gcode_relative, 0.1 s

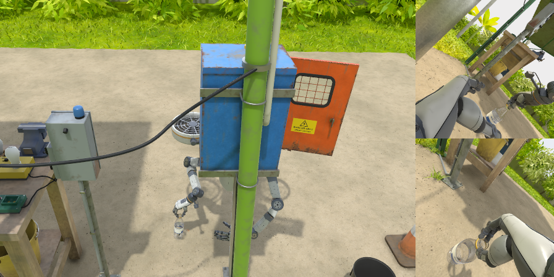R 153 -390 243, 4 -11 -99, 7 -99 11, 18, tips 15 29 124, 24 61 125, 6 62 126, -10 43 56, -22 42 51. L 262 -118 239, -56 -83 1, -82 55 -14, 96, tips 15 10 124, 21 -103 125, 4 -103 125, -12 -103 121, -28 -102 103. Camera 1777 -324 2029, -82 5 -57, 4 100 3

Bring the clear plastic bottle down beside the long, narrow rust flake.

T1 G91 G1 X10.6 Y-5.4 Z3.6 A1.0 B0.5 C4.0 S2.8
T1 M100 (thumb) -0.1 1.0 0.0
T1 M100 (middle) 0.1 -1.1 -0.1
T2 G91 G1 X-0.1 Y0.0 Z0.3
